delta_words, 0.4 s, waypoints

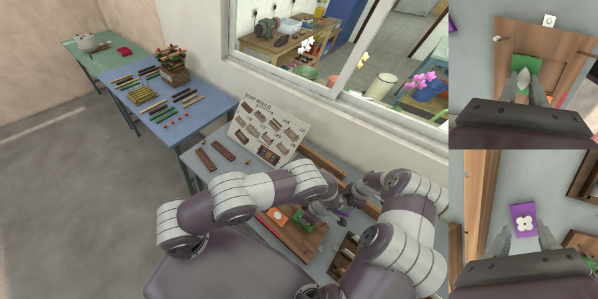R 557 792 303, 0 100 0, -35 0 -94, 54. L 354 782 229, 0 100 -1, -71 0 -70, 27. Base. Camera 835, 0 78 62, 100 0 0

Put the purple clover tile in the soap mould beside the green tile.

R left 2 down 20 near 3 cw 1 L left 1 down 9 away 1 tipaway 0 close 27 B500500500
